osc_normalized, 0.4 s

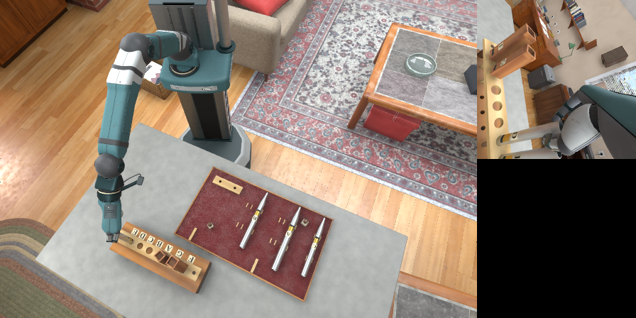R 813 -88 259, 24 -30 -92, 95 25 17, 11, tips 15 28 124, 15 66 126, 6 43 74. Base. Camera 975 362 1154, -44 -8 -89, -8 100 -5

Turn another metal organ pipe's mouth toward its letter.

[0.007, -0.007, 0.004, 0.316, 0.256, -0.316, 0.76, 0.000, 0.000, 0.000, 0.000, 0.000, 0.000, 0.000, 0.000, 0.000, 0.000, 0.000, 0.000]
